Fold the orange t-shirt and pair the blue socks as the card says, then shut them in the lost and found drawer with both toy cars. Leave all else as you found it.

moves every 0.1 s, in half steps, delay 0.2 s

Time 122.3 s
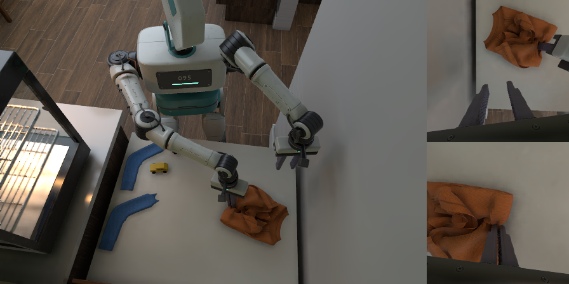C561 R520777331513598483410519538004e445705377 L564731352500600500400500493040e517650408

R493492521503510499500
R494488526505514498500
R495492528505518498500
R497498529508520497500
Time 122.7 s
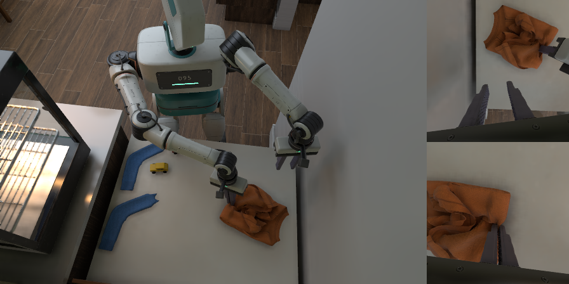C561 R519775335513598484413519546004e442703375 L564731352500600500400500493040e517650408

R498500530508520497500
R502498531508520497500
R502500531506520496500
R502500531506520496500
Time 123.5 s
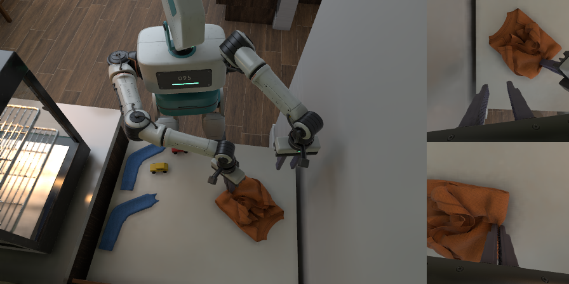C561 R519775347514598489431517570004e438701374 L564731352500600500400500493040e517650408

R504500526510520496500
R504500526510520496500
R504500528509520495500
R504500528509518495500
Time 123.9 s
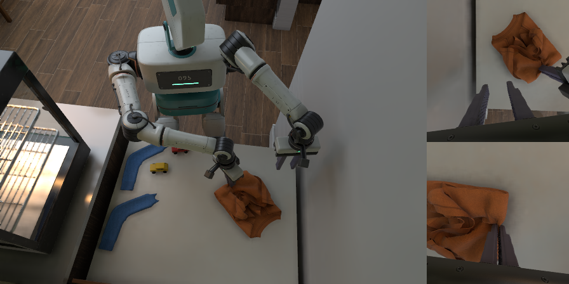C561 R520775354517598494444514582004e436701373 L564731352500600500400500493040e517650408

R503500525509518495500
R505502524510520496500
R505500524509520495500
R505500524508518497500
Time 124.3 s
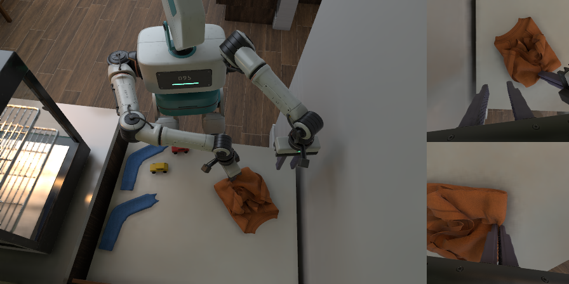C561 R521775359520598498458510590004e434702373 L564731352500600500400500493040e517650408

R504500517506514496500
R504500512505510498500
R501500507503506499500
hold
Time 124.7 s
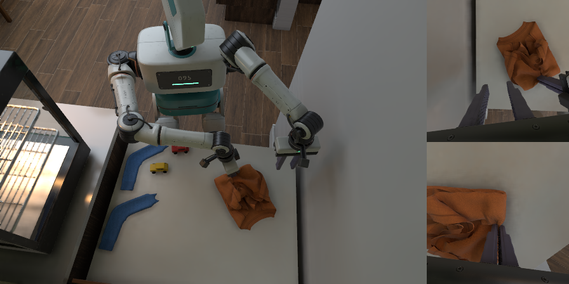C561 R522775363522598500467508594004e433702372 L564731352500600500400500493040e517650408

hold
hold
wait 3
R502500505503504499500
R505500515503510497500
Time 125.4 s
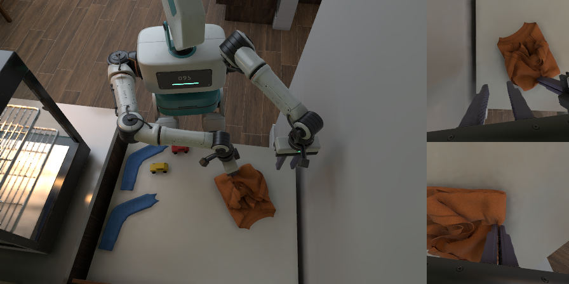C561 R522775364522597500469507595004e433702372 L564731352500600500400500493040e517650408

R506500522504514495500
R508500527502518494500
R508500527504520495500
R510500528505520493500
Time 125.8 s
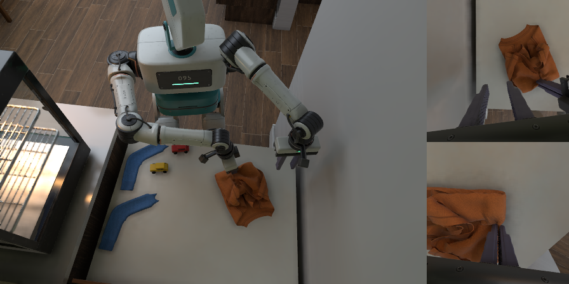C561 R523775368525597500479506598004e432702372 L564731351500600500400500493040e517650408

R510500528505520493500
R511500531505520493500
R511500531504518495500
R512500529504518495500
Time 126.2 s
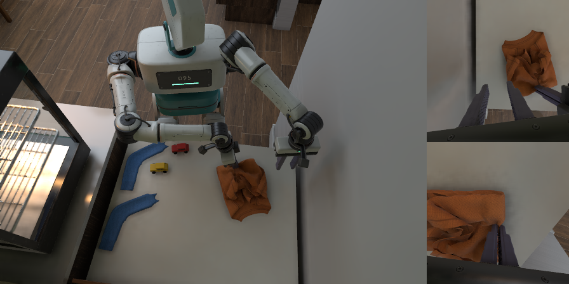C561 R525775373529596499492503600004e431701372 L564731351500600500400500493040e517650408

R512500529502516494500
R513500527502514494500
R514502530502514494500
R514502530500514496500
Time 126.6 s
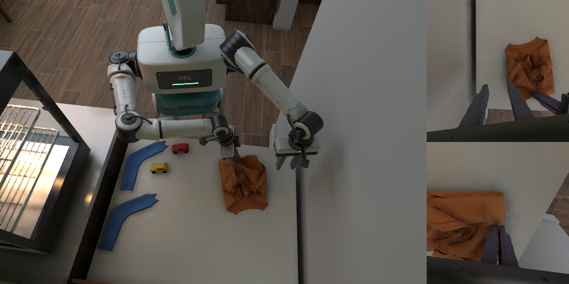C561 R528775380533594497505501600004e432701372 L564731352500600500400500493040e517650408

R514502530500514496500
R514502528502514496500
R510502522502512496500
R506502516502508496500
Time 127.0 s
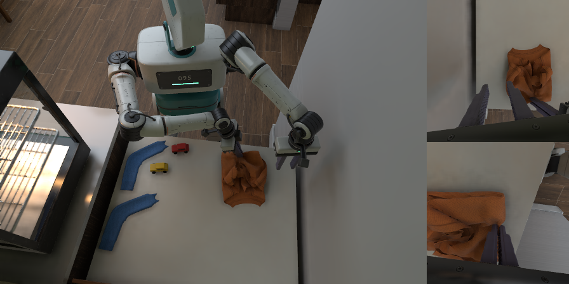C561 R531775387536593493517500599004e435700373 L564731352500600500400500493040e517650408

hold
R501502503
hold
hold
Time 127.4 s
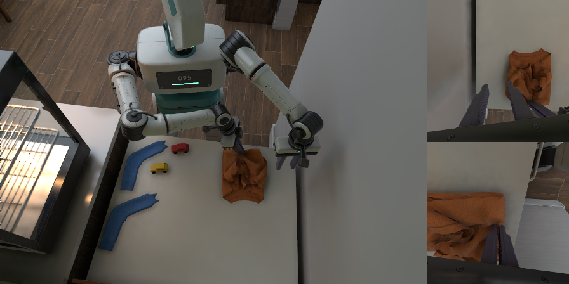C561 R532775389537593493520500598004e436700373 L564731352500600500400500493040e517650408

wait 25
R500502500
R500504500
R502506501499502502500
R502506501
R500504500
hold
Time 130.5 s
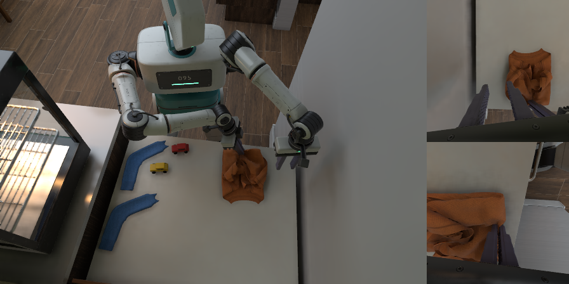C561 R532776389536593492521500598004e436700374 L564731352500600500400500493040e517650408

hold
R500504500500500500500
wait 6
R500500500
hold
hold
hold
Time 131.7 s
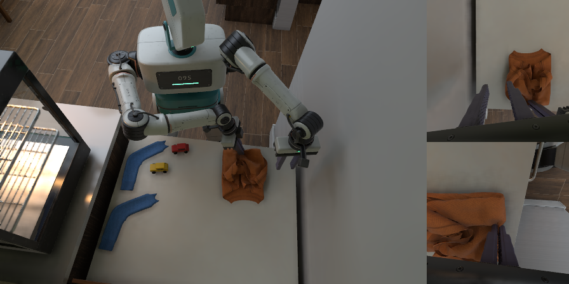C561 R532776389536593492521500598004e437700374 L564731352500600500400500493040e517650408

R500500500
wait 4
R500500500500500500536
hold
hold
R500502500
hold
hold
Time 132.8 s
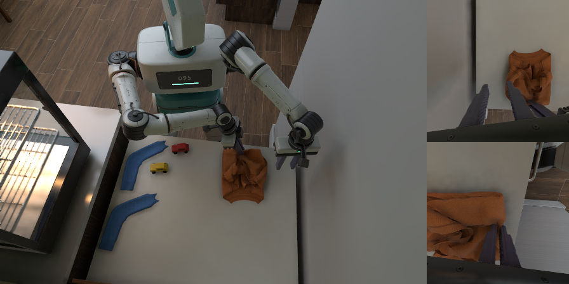C561 R532776389536593492521500598018e437700374 L564731352500600500400500493040e517650408

hold
hold
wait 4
R497488501
R491468501501500503500
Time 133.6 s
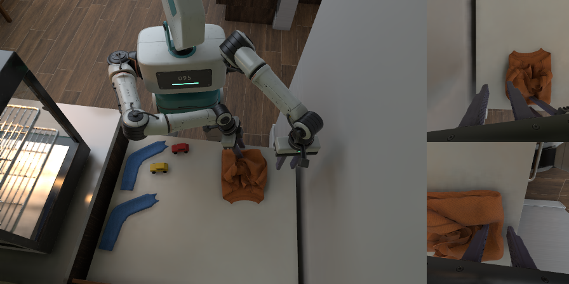C561 R532776389536593492521500598040e437700374 L564731352500600500400500493040e517650408

R480450500500498504500
R471438503502496505500
R464438504501490507500
R456444501500482511500
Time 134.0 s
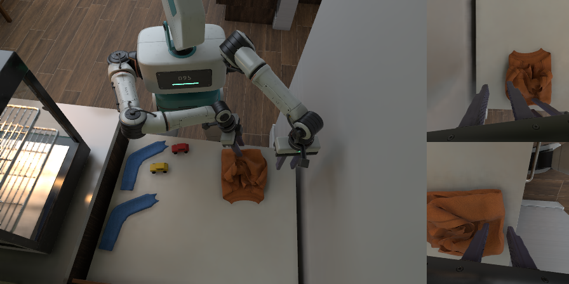C561 R529768389534594493520500598040e433694373 L564731352500600500400500493040e517650408

R450452501500478511500
R444458498502476512500
R439464496501476513500
R437468495501478513500
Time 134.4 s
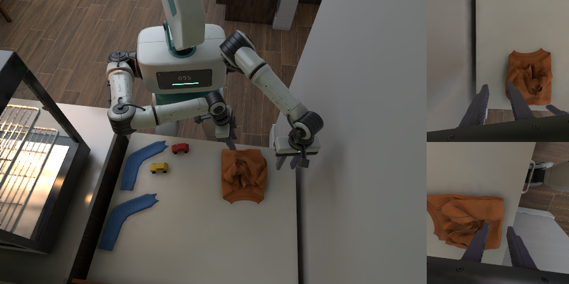C561 R521757389529595496509501600040e428690373 L564731352500600500400500493040e517650408

R436476497502478512500
R436486497500476511500
R436494497499476513500
R436498497498476510500
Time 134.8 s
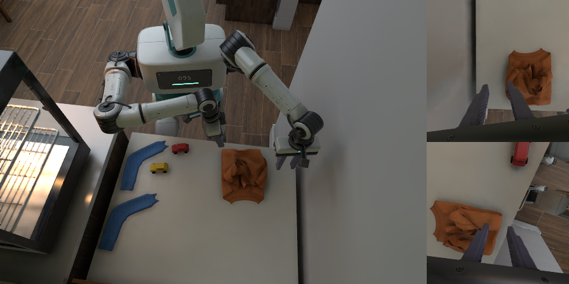C561 R507750389521598501491501600040e419687372 L564731352500600500400500493040e517650408

R435502499497476507500
R435502499496476509500
R435502499496476509497
R434502498496476509500
